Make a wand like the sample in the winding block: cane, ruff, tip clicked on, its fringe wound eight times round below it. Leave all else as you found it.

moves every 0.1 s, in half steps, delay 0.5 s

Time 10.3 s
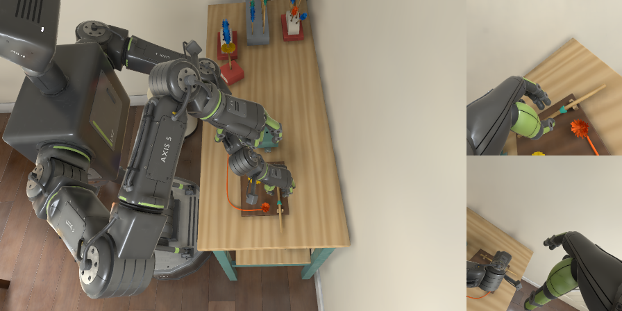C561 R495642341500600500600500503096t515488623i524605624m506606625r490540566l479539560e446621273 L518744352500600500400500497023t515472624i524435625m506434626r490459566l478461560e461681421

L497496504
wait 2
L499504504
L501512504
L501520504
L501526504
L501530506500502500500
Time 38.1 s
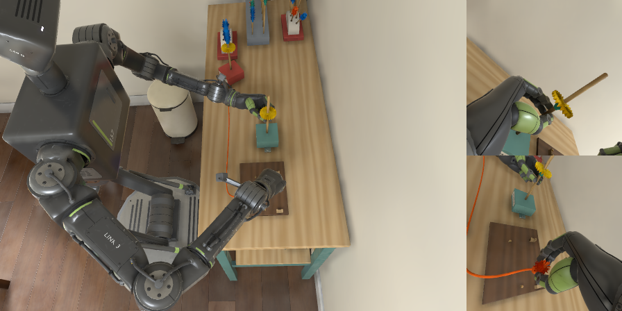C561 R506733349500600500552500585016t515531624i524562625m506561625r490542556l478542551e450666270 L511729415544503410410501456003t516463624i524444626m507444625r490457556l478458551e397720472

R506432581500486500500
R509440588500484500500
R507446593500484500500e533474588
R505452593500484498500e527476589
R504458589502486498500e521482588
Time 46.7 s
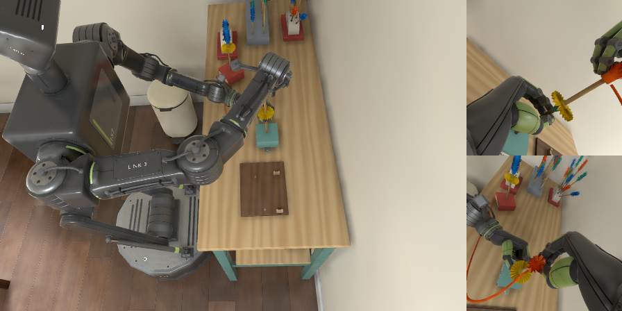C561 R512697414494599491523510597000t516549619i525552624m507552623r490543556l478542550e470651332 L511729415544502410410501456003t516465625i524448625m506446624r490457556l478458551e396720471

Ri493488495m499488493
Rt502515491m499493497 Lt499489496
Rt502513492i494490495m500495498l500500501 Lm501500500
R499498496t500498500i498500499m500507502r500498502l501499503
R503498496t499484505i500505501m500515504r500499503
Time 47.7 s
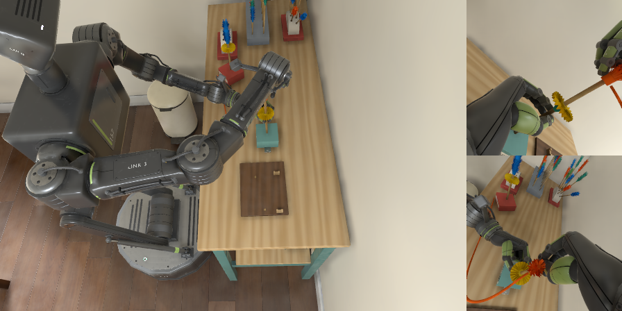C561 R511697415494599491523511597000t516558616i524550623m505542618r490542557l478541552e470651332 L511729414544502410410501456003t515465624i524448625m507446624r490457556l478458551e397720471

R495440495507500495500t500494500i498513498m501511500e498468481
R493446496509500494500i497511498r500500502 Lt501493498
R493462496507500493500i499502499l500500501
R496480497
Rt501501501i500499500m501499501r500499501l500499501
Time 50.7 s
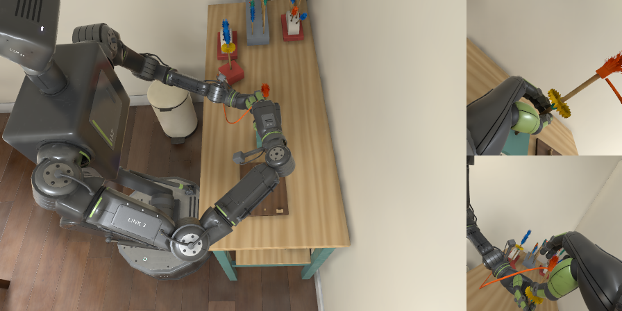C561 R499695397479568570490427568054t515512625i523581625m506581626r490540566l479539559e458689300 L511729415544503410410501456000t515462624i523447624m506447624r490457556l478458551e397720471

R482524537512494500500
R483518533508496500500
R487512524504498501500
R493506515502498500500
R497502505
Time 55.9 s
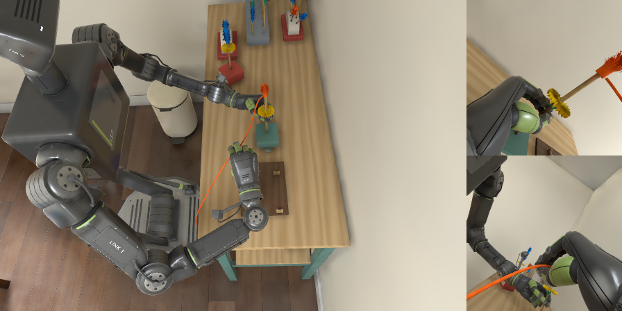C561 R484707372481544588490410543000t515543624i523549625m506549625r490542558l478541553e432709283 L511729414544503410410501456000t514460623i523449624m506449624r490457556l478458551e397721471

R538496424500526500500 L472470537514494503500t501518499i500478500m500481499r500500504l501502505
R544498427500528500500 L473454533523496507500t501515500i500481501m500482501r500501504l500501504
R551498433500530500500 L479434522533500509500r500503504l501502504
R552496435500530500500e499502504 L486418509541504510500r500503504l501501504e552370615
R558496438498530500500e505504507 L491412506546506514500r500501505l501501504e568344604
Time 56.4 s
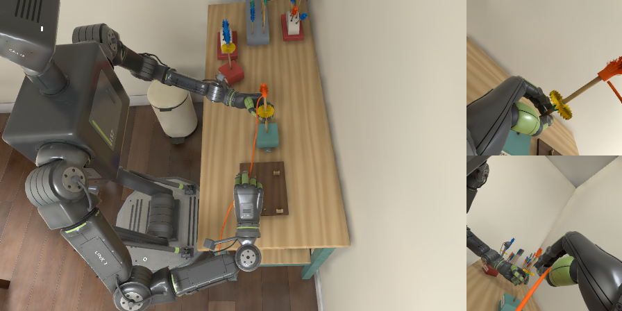C561 R490707348500544590500410544000t515543624i523549625m506548625r490543556l478542551e421709274 L510729416546503411411501454005t514465624i524446624m507445625r490457556l478458551e395720472

R559498441500532500500 L490412508548506514500l500499503e561356572
R561496443500532500500 L491414506550508516500r500500502l500500501e547390540
R561496449500532500500 L489414504550510516500r500500501l500500501e541422519
R558496457500530498500 L492424498546516514500e541442508
R548498465498526498500 L496436497543522511500
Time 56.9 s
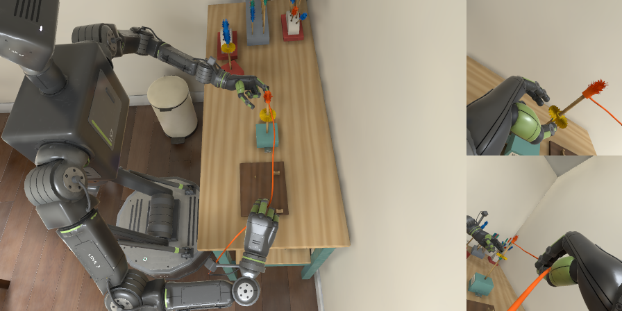C561 R505706326526544586513410542000t515543624i523549625m506548625r490543556l478542551e419709272 L504715424547528417412508453040t515481624i524426625m507426625r490460562l479461556e396701493

R536498475498518500500 L503448495539530508500
R522496484500512500500 L506462491535536507500
R510498492 L511472488531540508500
R500498498 L511478486529542508500
L511480486527544506500
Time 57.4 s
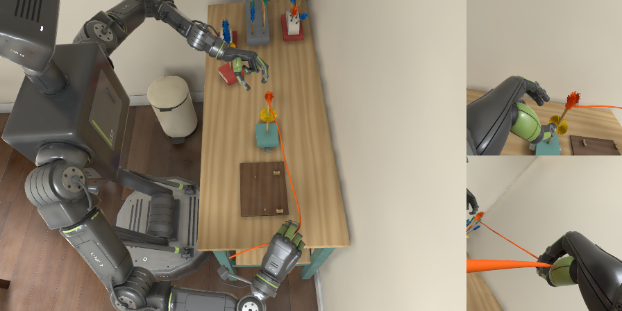C561 R523706311550543575524410536000t515543624i523549625m506548625r490543556l478542551e422708273 L502694426535569436407514465040t515481624i524426625m507426625r490460566l479461559e410673504

L509482486527544506500
L509480486529544506500
L509480486529544506500
L509482486529544508500
L509482486527544508500
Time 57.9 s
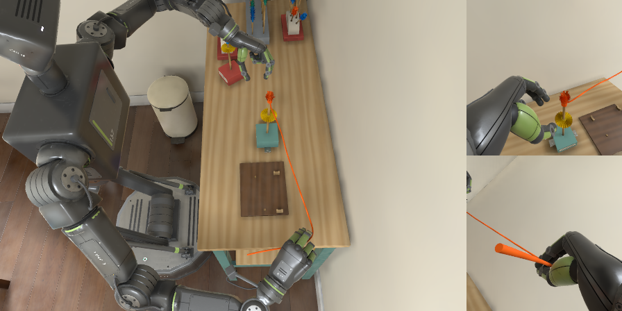C561 R530706307557544570528410534000t515543624i523549625m506548625r490543556l478542551e424708274 L503686425510589455401512502040t515481624i524426625m507426625r490460566l479461560e422667501

L509482486527544506500
L507484487529542506500
L507484485529542506500
L507484485527544506500e543460450
L507488485524544505500e535460450
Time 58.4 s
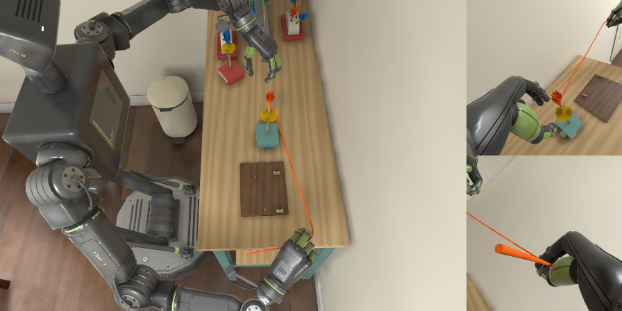C561 R529706307557544570528410534000t515543624i523549625m506548625r490543556l478542551e424708274 L505682422491597478408500540040t515481624i524426625m507426625r490460566l479461560e438662491

L508490483520544502500
L508498481514548501500
L506504481510550502500
L506510481504550501500
L508512479500550498500
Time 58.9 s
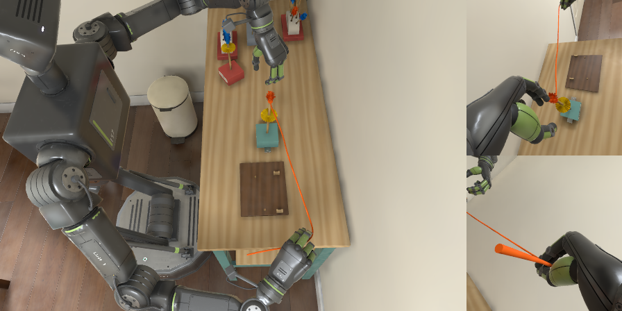C561 R529706307557544570528410534000t515543624i523549625m506548625r490543556l478542551e424708274 L508677419481597514436477573040t515481624i524426625m507426625r490460566l479461560e452654478

L508512481500546498500
L505510485500538500500
L502506490498528500500
L501502494498518500500
L500500498500508500500
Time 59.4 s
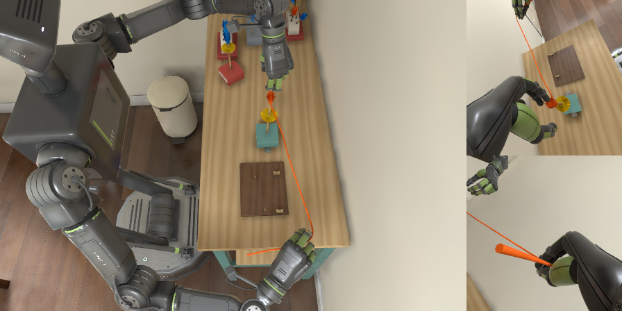C561 R529706307557544570528410534000t515543624i523549625m506548625r490543556l478542551e424708274 L511677414490594533475466591040t515481624i524426625m507426625r490460566l479461560e459650466

hold
L497498504
hold
hold
hold
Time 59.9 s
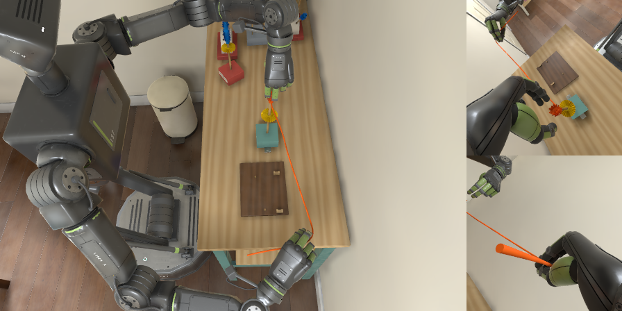C561 R529706307557544570528410534000t515543624i523549625m506548625r490543556l478542551e424708274 L513680410501594534504466594040t515481624i524426625m507426625r490460566l479461560e462651459

R497496504 L497498504
L497498505
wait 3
R499508504 L499504506t500498500i500501500m500501500
R499520504 L500510508t500492499i500504500m500504499r500500499l500500499
R497524504 L501516506t500497500i500501500m500502500r499500500l501500500
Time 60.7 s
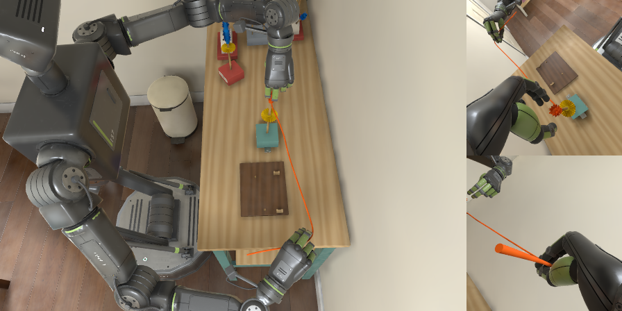C561 R529706307557544570528410534000t515543624i523549625m506548625r490543556l478542551e424708274 L513680410502594534506466594040t515481624i524426625m507426625r490460566l479461560e462651459

R497524504 L499522504t500492499i500504499m500505499r500500498l500499498
R497526505 L496528501t500499500i500502500m500501500r500500501l500499500
R499524506 L496528501t500493499i500505499m500504499r500500499l500500499
R499524504 L498522502t500504501i500499501m500499501r500500501l500500501
R497520505 L498516502t500498501i500504501m500504501r500500501e500500502
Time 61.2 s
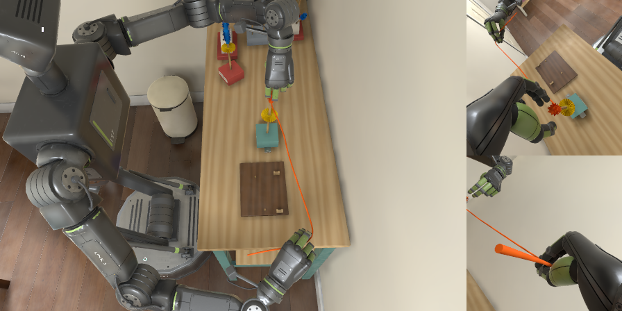C561 R530709307557544570528410534000t515543624i523549625m506548625r490543556l478542551e424709275 L514682411502594534506466594034t515477624i524428625m506428625r490460565l479461559e462652460

R497512504 L498510502t500502501i500499501m500499501e497498504
Lt500494499i500504499m500503499r500500499l501500500e500502498
L498502502t500495500i500507500m500506500r500500501l501500500
R497498504 L498502502500494500500i500505500m500505500r500500501
R496496507 L503498507500456500500i500505500m500504500r500500501
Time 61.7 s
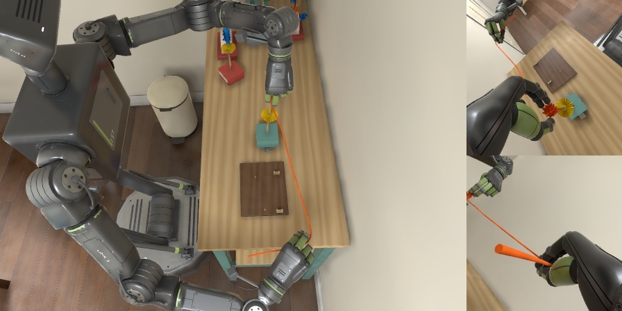C561 R530717308557543570528410534000t515543624i523549625m506548625r490543556l478542551e425711278 L514689411502594534506466594028t515474624i524431625m507430625r490460565l478461559e461656460

R496496509 L507498514500414500500t499500500
R496496509 L505498513500396500500t500494498i499504499m500504499r500500498l500500499
R496496509 L502498509500394498500t501487496i499507498m499506498r500500497l500500497e489496524
L501498504500394498500t502484495i499508498m499508497r500500497e492492517
R497496504 L501498504500394500500r500500497
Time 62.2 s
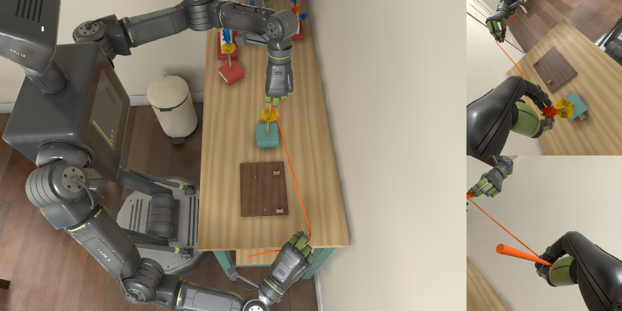C561 R530718309557543570528410534000t515543624i523549625m506548625r490543556l478542551e426711279 L514691411500594534500466594018t515469624i524437626m507436625r490460566l479461559e461656461

R497496505 L501498506500394500500t502488496m500508497r500500497l501500498
L499498506502394500500t501491497i498506498m500507497r500500497l501499498e503488496
R499496506 L499498506502394500500r500500497l501499498
R497496505 L497498505500392500500r500500497l500500498
R497496505 L497498505500392500500i499505498m500506498l500500498
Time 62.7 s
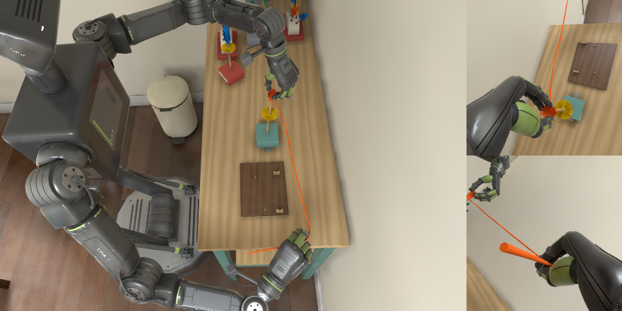C561 R529718310557544570528410534000t515543624i523549625m506548625r490543556l478542551e425711280 L515691413474594522428466560014t515467624i524440625m506437625r490460564l479460557e458656468

R497498505e504498503 L495498505500394502500r500499497l500500498e511476478
R497496505e500494498 L493498505500394502500e508444479
R497496505 L493498505500394500500e507430475
R497496504 L493500503500394500500t502489497m500505498r499499499l500499499e506436469
R497496505 L491500502500392500500t505486496m500506497e508448463
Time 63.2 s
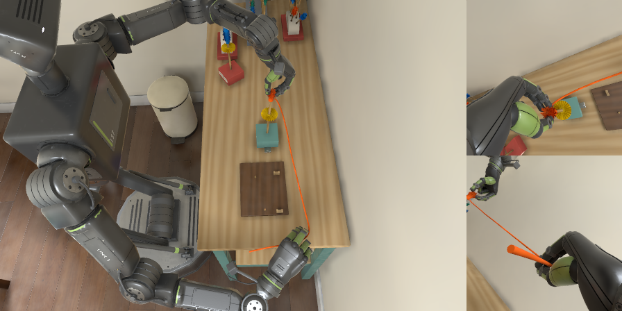C561 R529718311557544570528410534000t515543624i523549625m506548625r490543556l478542551e424712280 L515691413469594486414466461014t515468624i523440625m506438625r491460559l479460554e458654467

R497498505 L492500500500392500500t505485496m500508497r499499499e506454460
L492500498500400500500t505484495i500503499m500510496r500498499e504458462
R497496504 L496500499500438502500e504474470
hold
L498500500498496500500m499511496
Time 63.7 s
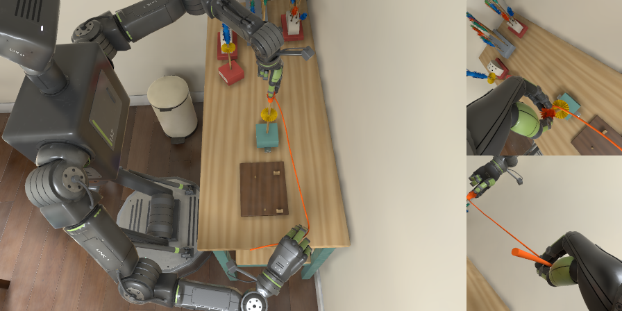C561 R529717313557544570528410534000t515543624i523549625m506548625r490543556l478542551e424712279 L514690413495594466487466407013t513468624i523443624m506437625r490459557l479459552e460641461

hold
hold
hold
Lt506484495
R498498500
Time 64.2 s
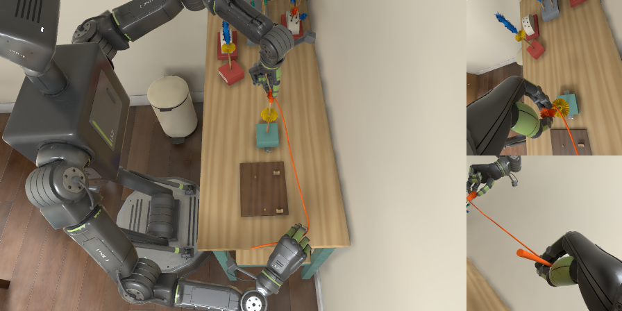C561 R529717313557544570528410534000t515543624i523549625m506548625r490543556l478542551e424712279 L514690413514594470541467415013t513467624i524443624m507436625r490457556l478459551e461632454

hold
R500498500
hold
hold
hold
R497496504 L500500500
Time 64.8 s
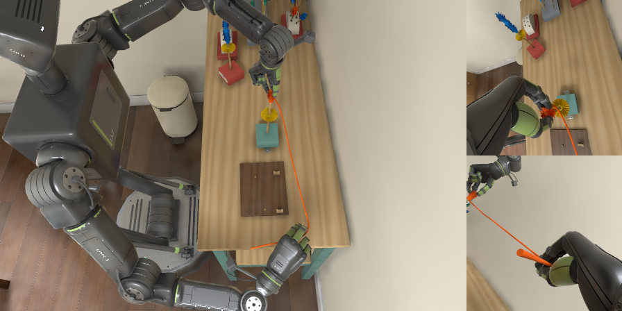C561 R529717313557544570528410534000t515543624i523549625m506548625r490543556l478542551e424712279 L514690413515594470541466415013t514467624i524443624m507436625r490457556l478459551e461632454

L502500498t504488497i499501500m499509497
R497498504 Lt502496499m500503499
Lt500501500i500499500m500499500
L500500498t500503500i501497500m500497500
Lt500505500i501495500m500495500
Lt501509500i500488501m500491500r500502504l500500503
Lt501507500r500501504l500501503
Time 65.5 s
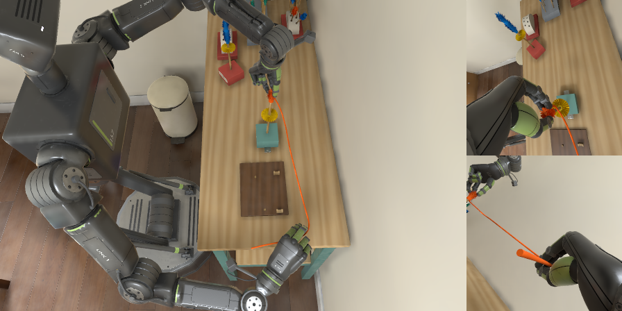C561 R529717313557544570528410534000t515543624i523549625m506548625r490543556l478542551e424712279 L515690413515594470541466415013t514467624i524443624m507436625r490457556l478459551e461632454

Lm500498500r500502507l501502506
Li500497500l500502504
Lr500500504l500500503
Lr500500502l500500502
L498496502r500500502
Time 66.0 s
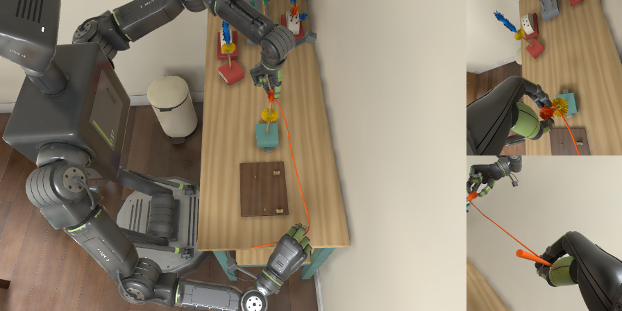C561 R529718313557544570528410534000t515543624i523549625m506548625r490543556l478542551e424712280 L515691412515594469541466415024t514473624i524437625m507431625r490458557l478459552e461632453

L497492504500508500500
L499488504500546500500r500500502l500500501
L504486503500586500500
L504488503498602500500e489492524
L502494500498606500500e488494528
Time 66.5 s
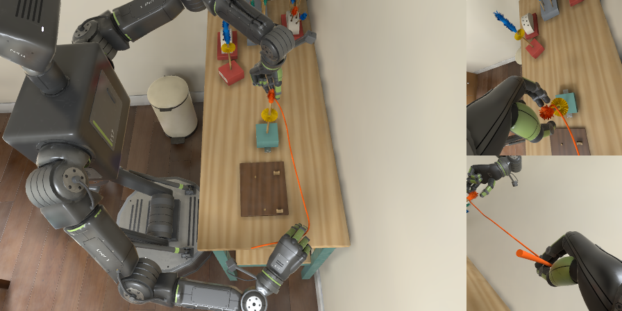C561 R529717313557544570528410534000t515543624i523549625m506548625r490543556l478542551e424712280 L515690412515594469541466415034t515477624i524429625m507428625r490459564l478460557e461632454

R500496502 L502498500498606500500
L502500498498606500500
L502500498500606500500l501500500e490510527
L501498496500606500500
L499496496498606500500
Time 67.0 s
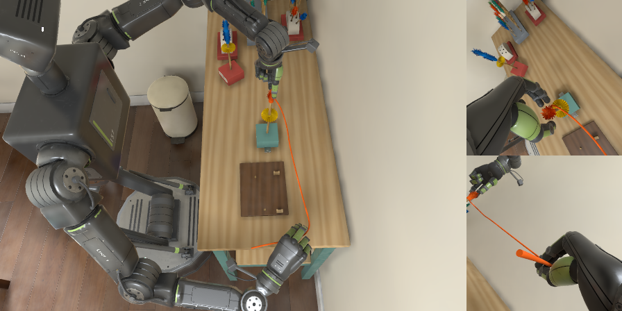C561 R529717313557543570528410534000t515543624i523549625m506548625r490543556l478542551e424712280 L515688412497594466492466406034t515478624i524429625m507429625r490459566l478461559e459631457

R498498502 L496498497498606500500e494516519
R500498502 L496498497498606500500
L496496497498608500500
L495498497498606500500
L495500497500606498500e510524492
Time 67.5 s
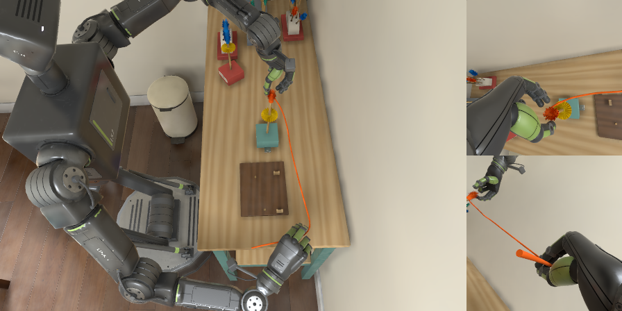C561 R529717314557544570528410534000t515543624i523549625m506548625r490543556l478542551e424712280 L515688412471594482421466449034t515478624i524429625m507429625r490459566l479461559e456633465

L493506496500608498500
L492512498498608500500t500497500i500503500m500503500
R500498502 L492510500498606500500t501496500i500501500m499502500r500500499e518518473
L492502500500600500500t500498500i500502500m500503500
L494496501500562500500t500496500i500502500
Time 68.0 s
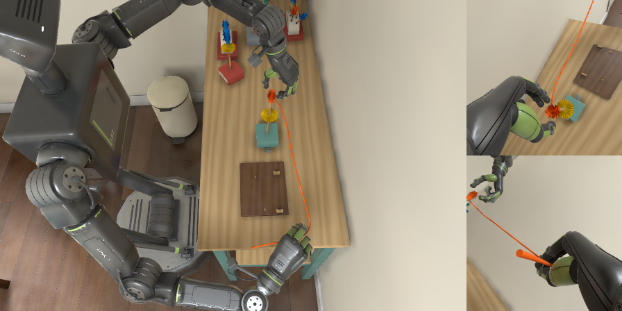C561 R529717314557544570528410534000t515543624i523549625m506548625r490543556l478542551e424712280 L515688412469594515415465541034t515478624i524429625m507429625r490459566l479461559e456639469

L496498501t500501500i500499500m500499500
L497498504500502500500t500495499i499503499m500503499
Lt500501500i500500501m499500500
hold
Lt500503501i500499501m500499501
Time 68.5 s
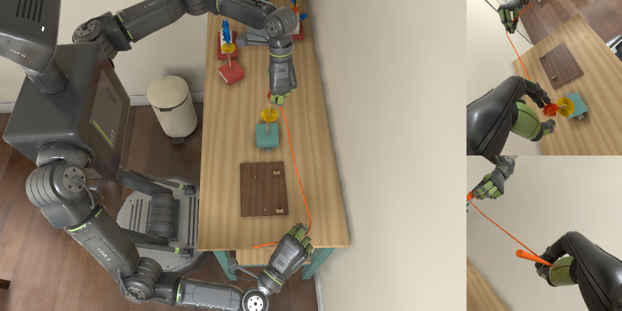C561 R530718314557544570528410534000t515543624i523549625m506548625r490543556l478542551e424712280 L515690412496594534489466593029t515475624i524431625m506431625r490459566l479461559e459644464

L496498501t500497501i500507500m500504501
R500496502 L492500498
R499496504 L490500498t500495500i500507499m500506500
L494500501t500499499i500503499m500502499
R497496505 L497500504500476500500t501493498i499505498m500503498
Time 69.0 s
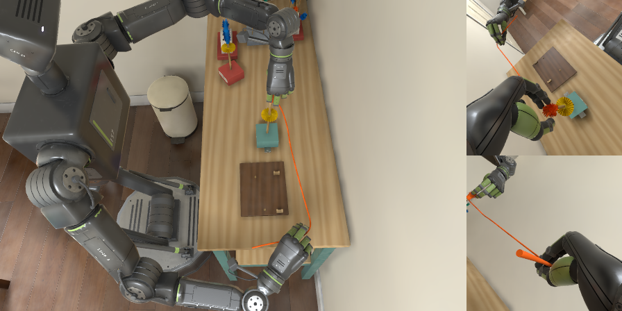C561 R529718314557544570528410534000t515543624i523549625m506548625r490543556l478542551e424712280 L515690412502594534506466594027t515473624i524432626m506432625r490459566l479461559e460644463

R498496512 L499500504500434500500t501486496i499507498m500505497r500500497l500500497
R497496516 L499498506500404498500t502482494i499508497m500507497e487484526
R496496511 L501498506500394498500t502486496i499507498m500505498r500500497
R494496507 L501498506500394500500t502486496i498508498m500506498r500500497l501499498
R496496507 L501498504500394500500m500507497l501499498e493476507
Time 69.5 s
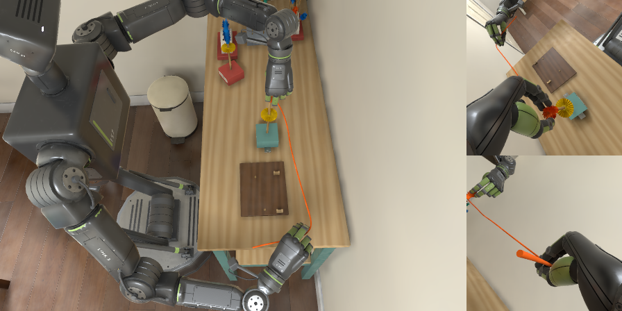C561 R530717314557544570528410534000t515543624i523549625m506548625r490543556l478542551e425712280 L514690411501594534503466594018t515471624i524438625m506437625r490459566l479461559e460645463

R496498507 L501498504502392500500i498509497r500500497l501499498
R497498505 L499500506500392500500t503486496r500500497l500500498
R497496505 L497500505500394500500e500478490
R496496507 L496498507502394500500r500499497l500500498
R496498507 L497500505502394500500
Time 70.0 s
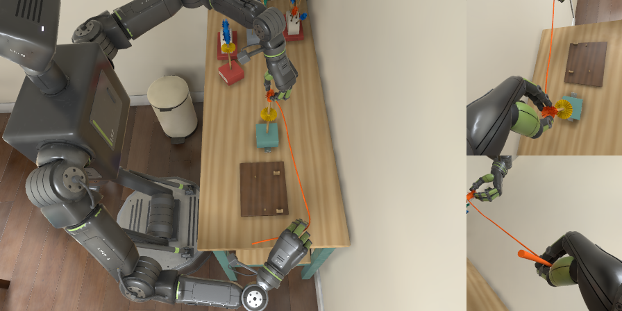C561 R529717317557544570528410534000t515543624i523549625m506548625r490543556l478542551e424713281 L514691412474594522428466560014t514467623i524439625m506438624r490459562l479460556e456641469

R498496508 L497500504500392500500e512486470
R499496506 L495500505500392500500r499499499l500499499
R497496505 L493500505500394500500
R496496507 L491500502500394502500t507485495i499506498m499508497r499499499e515496464
R496496507 L492500500500392502500e514496464
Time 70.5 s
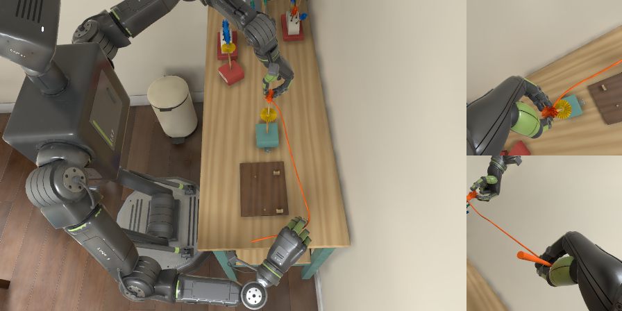C561 R529717318557544570528410534000t515543624i523549625m506548625r490543556l478542551e423714281 L513690412468594490411466471013t514468624i524440625m506439624r491459558l479460553e455634468

R497496505 L492500498500392500500e515504464
R497498505 L493500496500392500500e516506464
R497498505 L493500496500418502500
L495500497498460502500
Lt507485495r500499499
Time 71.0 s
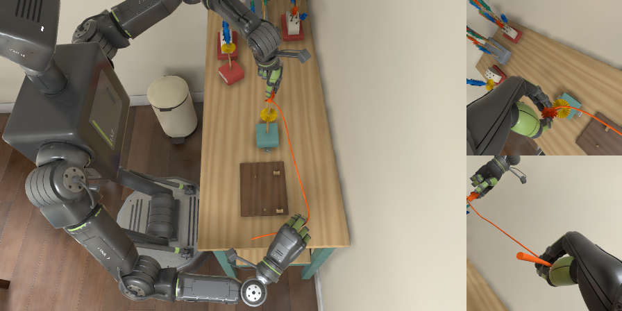C561 R529716320557544570528410534000t515543624i523549625m506548625r490543556l478542551e423714281 L513690413492594467477466409013t512468624i524441625m506438624r490458556l478459551e458632461

hold
hold
L501500496
R498496500 L503500496t505489497i499505498m500506498
Lt502496499i500502499m500502499
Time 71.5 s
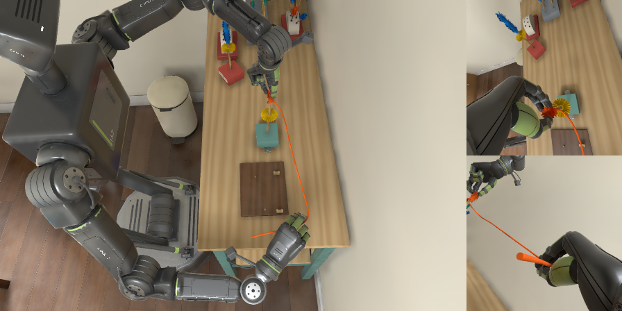C561 R528717321557544570528410534000t515543624i523549625m506548625r490543556l478542551e423714282 L513690413515594470540467415013t513468624i524441625m506439624r490458556l478459551e460632455

L501498496t500501500i500499500m500499500
Lt500503500i500497500m500497500
Lt500505500i500495500m500495500
Lt500509500i500489500m500490501r500502504l500501502
Lt501507500m501494501r500501504l500502505
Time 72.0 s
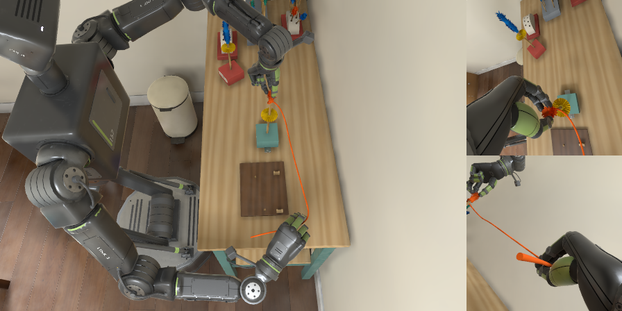C561 R528716321557544570528410534000t515543624i523549625m506548625r490543556l478542551e423714282 L513690412514594470541467415013t514468624i524440625m506438624r490457556l478458551e461632454

Li499495501r500502507l500501504
R498498502
L497496504r500500504l501501503
L497494504500508500500t500500501m500499501r500500502
R498494502 L500488502500546500500r500500502l501501503
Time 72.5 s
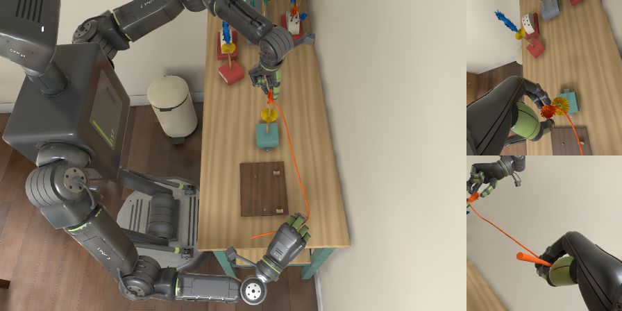C561 R529716321557544570528410534000t515543624i523549625m506548625r490543556l478542551e423714281 L514690411514594469541466415029t514475624i524432625m506430625r490458557l478459552e461632454

R498492502 L504486503498586500500m500499500r500500502
R498492502 L504488503498602500500r500500502e489492524
R498492502 L502494500498604500500l500500501e488496526
R498492502 L502498498500606500500
R498492500 L502500498500606500500e488504528
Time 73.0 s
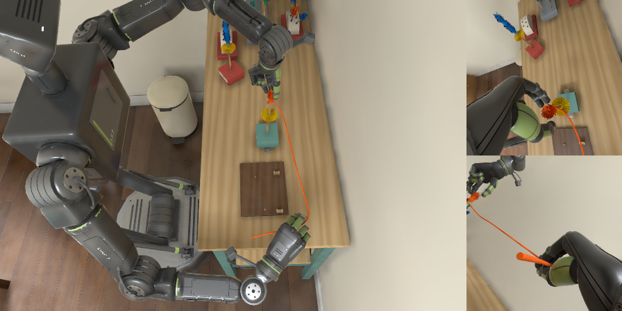C561 R529717321557544570528410534000t515543624i523549625m506548625r490543556l478542551e423714282 L514690412514594469539466414033t515478624i523429626m507429625r490459564l479461557e461632454

R498492500 L502498498498606500500
R496492501 L500496498498608500500
R496492501 L499498496498608500500
R498492502 L497498495498606498500e496518518
R498492500 L496500497498606500500
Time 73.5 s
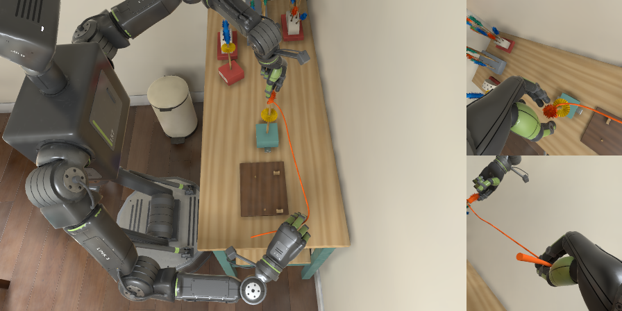C561 R529715321557544570528410534000t515543624i523549625m506548625r490543556l478542551e423714281 L514688412480594472447466422034t515477625i523429626m507428625r490459566l479461560e458631461

R498492500 L496498497500606500500
R498492502 L495498497500606500500e507522497
R498492502 L495498497498606500500
R498492500 L493506496498606500500
R498492500 L492514498498608500500t500499500i500502500m500501500e514524480
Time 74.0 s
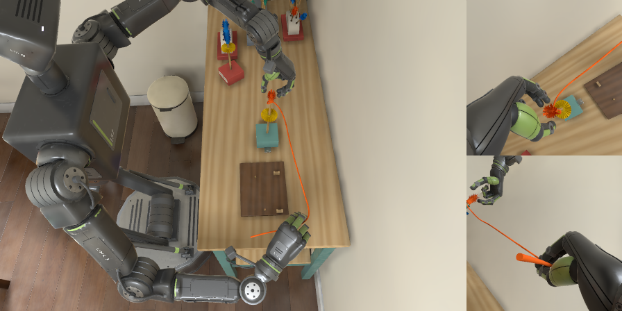C561 R528714320557544570528410534000t515543624i523549625m506548625r490543556l478542551e422714280 L514688411466594501406466504034t515477625i523429626m507428625r490459566l479461560e455635468

R498492502 L492510500498608500500t501494499i500504499m500502499r500500499
R496492501 L494500501498600498500t500494500i500506500m500505500r500501500
L494498501500562498500t500495500i500506500m500511500
L496500501t500496500i500505500
R498498502 Lt500496500i500505500m500505500
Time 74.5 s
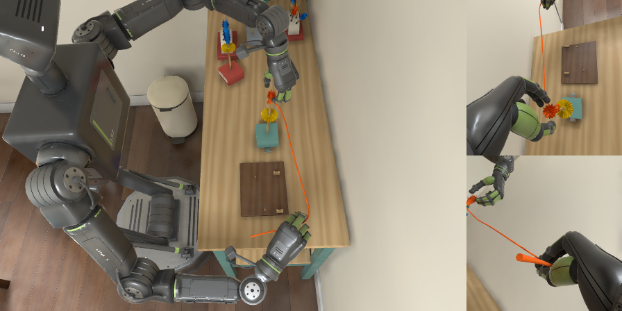C561 R528712320557544570528410534000t515543624i523549625m506548625r490543556l478542551e422713280 L514689411482594530453465581034t515477625i523429626m507428625r490459566l479461560e457642468

L497498504500500500500t500498500
Lt500494498i500503499m500503499r500499499l500500499
Lt501488496i499505497m499506497r500500497l501500498
Li499505498l501499497
Lm499508497r500500497
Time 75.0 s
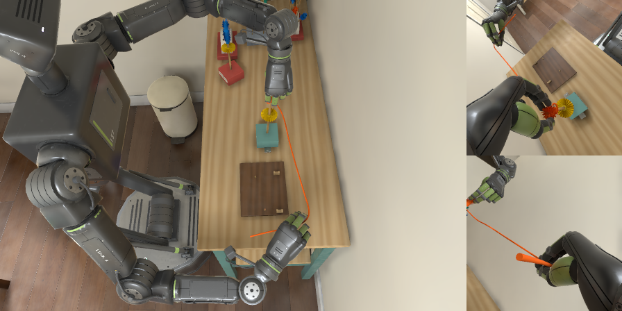C561 R528711320557544570528410534000t515543624i523549625m506548625r490543556l478542551e422713279 L514690411502594534506466594019t515471625i523436626m507438625r490460566l479461560e460645463

L498500502r500500497l501499497
L498500502500492500500r500500497
R496496507 L499500504500454500500r500500497l500500498
R495496513 L501500506502414500500r500500497l500500498e487484522
R495498513 L501500506502398500500t501488497i500505499l500500498
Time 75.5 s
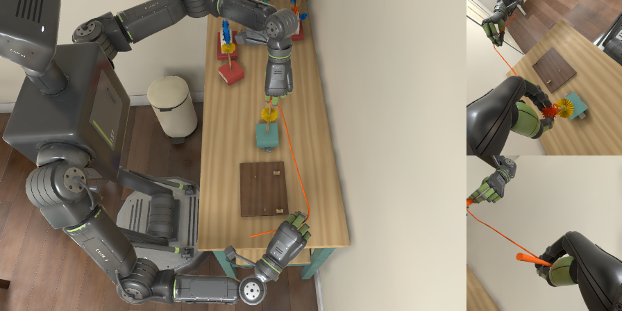C561 R528711320557544570528410534000t515543624i523549625m506548625r490543556l478542551e422713279 L514690411502594534506466594014t515468624i523440625m506438625r490460564l479461557e460645463

R496498507 L501500506500394500500t501486496m500508497r500499497l500499498
R499498506 L501500506500394500500t502484495i499506498l500499498
R499496506 L501502506502394500500m500509496e490476508
R497496505 L499502506502392500500m500510496r500499499l500499499
R497498505 L499502506502392500500
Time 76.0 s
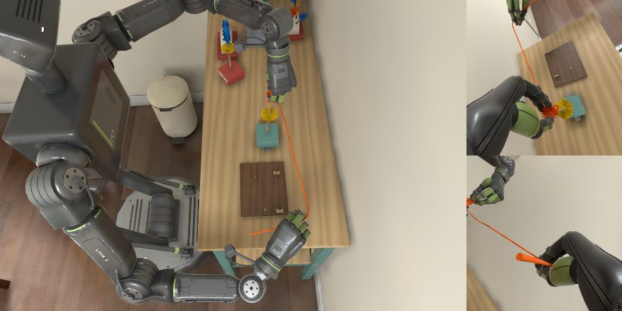C561 R528711321557543570528410534000t515543624i523549625m506548625r490543556l478542551e422713280 L514690411491594533474465590014t515469624i523441625m506439625r490460560l479460554e458643466

R496498507 L496502507502394500500e503478484
R496496507 L494502507502394500500r499499499e504478480
R497496505 L495502505502392500500e510484473
R497498505 L493502505500392500500
R499498506 L493502505500394502500
